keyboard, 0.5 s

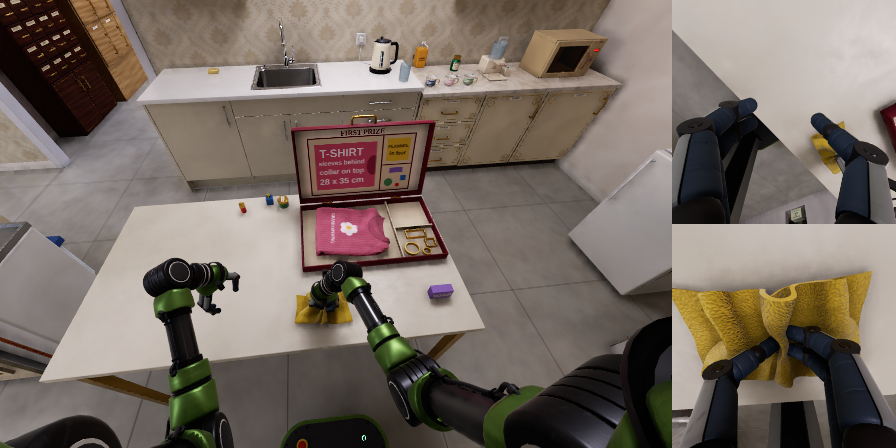R -38 916 402, 0 100 0, 100 0 9, 4, tips 0 -13 142, 12 9 144, -12 9 145. L -338 754 359, 0 100 0, 57 0 82, 59, tips 0 39 145, 12 -37 146, -12 -37 146. Base. Head -6 49. Camera 937, 0 75 66, 100 0 0

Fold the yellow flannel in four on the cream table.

R> a1 r33 w1 x4
